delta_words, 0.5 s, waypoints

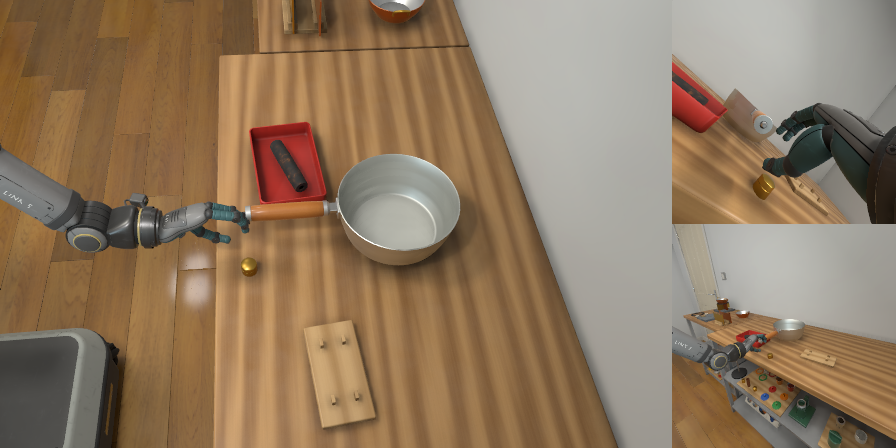R -136 799 559, 74 67 7, 66 -75 3, 37, tips 13 15 105, 20 65 106, 6 64 105. Base. Camera 868, 3 81 59, 100 -4 0

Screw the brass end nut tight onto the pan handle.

R right 20 down 7 near 24 tipnear 2 cw 2 tipleft 36 close 1t500500500m500500500
